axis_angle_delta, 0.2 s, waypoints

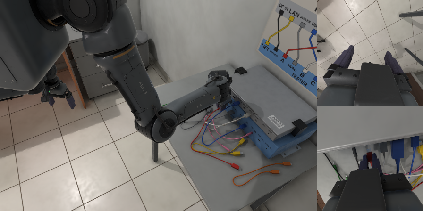R 339 -608 834, 19 -26 -95, -80 -60 0, 15. L 220 120 820, 0 0 -100, 0 -100 0, 94. Base. Camera -342 -443 1604, 63 12 -77, 19 -98 1

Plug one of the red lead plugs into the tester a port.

right position: 0.0 0.0 0.0; gripper: 0.0
